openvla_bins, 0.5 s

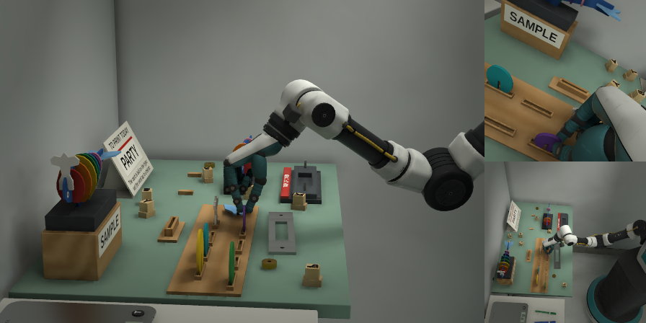R 2 81 1489, -3 100 2, -100 -3 8, 0, tips 15 38 124, 16 52 126, 7 44 72, -10 40 63, -21 39 57. Base. Camera 1326, 0 -96 -26

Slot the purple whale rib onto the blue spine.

131 82 162 130 185 144 1 128 129 128 129 127 128 128 128 124 128 128 124 128 129 125 128 128 128
